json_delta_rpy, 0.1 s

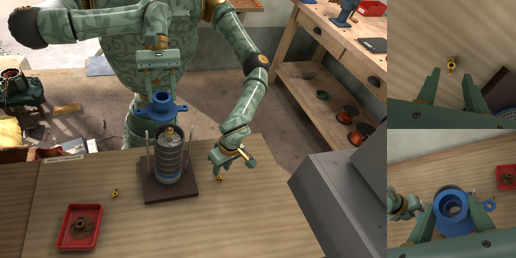R 507 -18 346, 70 0 -71, 0 -100 -1, 50. L 591 176 71, 0 0 -100, 34 -94 0, 36. Base. Camera 998 -91 782, -63 22 -74, 23 97 10

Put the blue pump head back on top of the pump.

{"right": {"position": {"x": -0.3, "y": 1.6, "z": -0.2}, "grip": 0.36}}
